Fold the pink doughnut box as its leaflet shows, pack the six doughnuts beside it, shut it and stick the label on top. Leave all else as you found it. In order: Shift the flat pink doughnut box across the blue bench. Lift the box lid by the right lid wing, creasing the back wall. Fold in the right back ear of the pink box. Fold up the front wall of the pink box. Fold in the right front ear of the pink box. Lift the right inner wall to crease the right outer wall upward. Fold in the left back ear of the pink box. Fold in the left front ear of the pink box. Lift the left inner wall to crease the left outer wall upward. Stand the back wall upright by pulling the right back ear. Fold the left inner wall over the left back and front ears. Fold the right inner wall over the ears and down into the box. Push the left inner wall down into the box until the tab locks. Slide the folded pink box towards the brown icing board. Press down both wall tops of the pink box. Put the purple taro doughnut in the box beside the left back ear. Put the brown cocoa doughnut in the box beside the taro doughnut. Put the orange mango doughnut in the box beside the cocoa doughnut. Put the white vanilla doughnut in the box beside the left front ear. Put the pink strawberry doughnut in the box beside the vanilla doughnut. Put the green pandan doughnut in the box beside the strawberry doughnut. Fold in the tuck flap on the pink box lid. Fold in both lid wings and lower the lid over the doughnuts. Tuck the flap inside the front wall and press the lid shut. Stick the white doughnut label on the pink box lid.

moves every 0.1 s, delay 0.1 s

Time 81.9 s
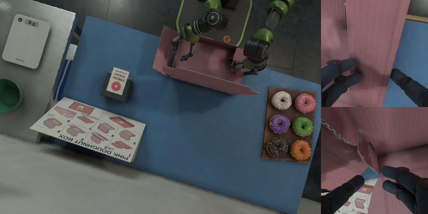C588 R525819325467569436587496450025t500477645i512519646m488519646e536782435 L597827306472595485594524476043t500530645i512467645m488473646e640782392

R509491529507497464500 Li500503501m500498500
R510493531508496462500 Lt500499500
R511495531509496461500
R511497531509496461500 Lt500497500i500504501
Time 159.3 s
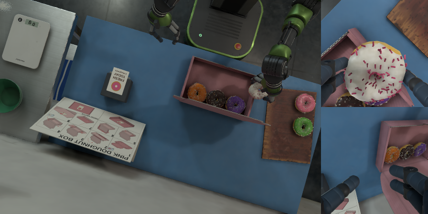C588 R510786332528583452593463490043t500470645i512529647m488529646e554783414 L613816285496600497550499413073t500545646i512456646m488455647e654781372

L463523515
L481534509
L494541504
L500543502
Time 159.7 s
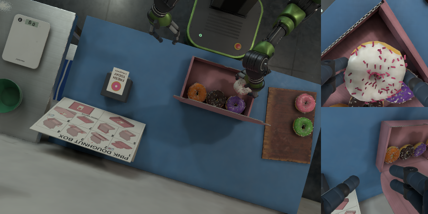C588 R510786332528583452593463491043t500470645i512529647m488529646e554783414 L600825289496600497550499414073t500545646i512456646m488455647e650781371

L501536501
L501528501i500502500
L501515500t500501500i500499500m500499500
Lt500507500i500493500m500494500
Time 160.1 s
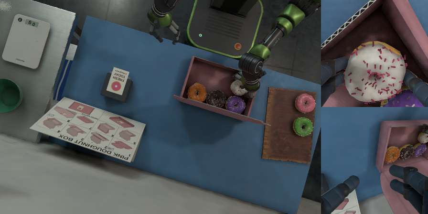C588 R510786332528583452593463491043t500470645i512529647m488529646e554783414 L600837290496600497550500414073t500546646i512456646m488455647e650781372

L501501501t500510500i500490500m500491500
Lt500509500i500491500m500492500
Lt500506500i500494500m500494500
Lt500502500i500498500m500498500
